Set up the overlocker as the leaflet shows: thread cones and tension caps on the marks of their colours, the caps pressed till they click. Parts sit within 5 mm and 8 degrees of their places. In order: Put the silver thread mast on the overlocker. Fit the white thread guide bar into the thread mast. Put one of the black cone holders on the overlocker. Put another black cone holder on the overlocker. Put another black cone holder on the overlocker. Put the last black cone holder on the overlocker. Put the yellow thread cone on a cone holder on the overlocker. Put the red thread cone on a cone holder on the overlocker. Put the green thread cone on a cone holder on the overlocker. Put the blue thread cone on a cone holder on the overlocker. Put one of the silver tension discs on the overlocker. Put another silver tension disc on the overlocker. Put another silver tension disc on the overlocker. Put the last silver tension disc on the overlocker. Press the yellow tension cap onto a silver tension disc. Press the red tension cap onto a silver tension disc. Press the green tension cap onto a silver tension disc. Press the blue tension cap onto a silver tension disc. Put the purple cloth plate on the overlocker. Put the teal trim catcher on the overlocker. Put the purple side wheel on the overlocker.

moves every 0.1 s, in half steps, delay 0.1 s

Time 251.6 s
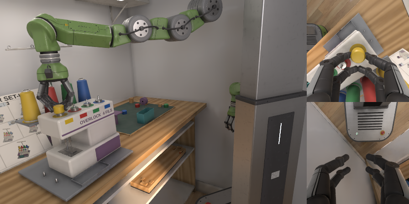C516 R622636544500600500405500468040t518472646i518528647m482528647r482472647e669532500 L418545414499600499404499471026t518521646i518479646m482495641r482506642e487485448

L502510501t500480492i500529488m500512494r500488494
L504500501r500487493
L504494501t500479492i500531487m500513493r500486493
L504488501t500479491
L505488503i500531487r500487493
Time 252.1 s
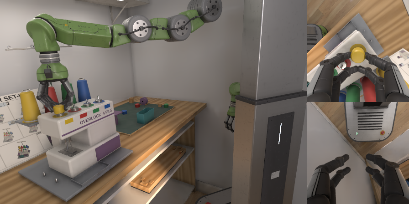C516 R622636544500600500405500468040t518472646i518528647m482528647r482472647e669532500 L417545414500600500404500471026t518520646i518479646m482495641r482506642e487484448

Lt500480492i500530488m500512494
Lt500481492i500529487m500511494r500489494
Li500528488m500510495
Lt500486495i500521492m500508496r500492496
Lt500495499i500507498m500503499r500497499
Lt500501500i500499500m500499500r500501500
